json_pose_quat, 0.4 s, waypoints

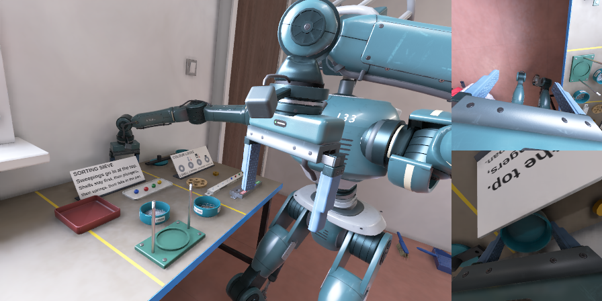R 425 -702 26, 0 -12 -99, 100 8 -1, 90. L 457 151 291, 0 0 -100, 0 -100 0, 110. Base. Camera 708 329 439, -61 -74 -28, -78 61 10
{"right": {"position": [0.425, -0.702, 0.026], "rotation": [0.041, 0.677, 0.733, -0.042], "gripper": 0.090}, "left": {"position": [0.457, 0.151, 0.291], "rotation": [0.000, 1.000, 0.000, 0.000], "gripper": 0.110}, "base": [0.000, 0.000, 0.000]}

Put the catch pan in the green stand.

{"right": {"position": [0.426, -0.702, 0.066], "gripper": 0.086}}
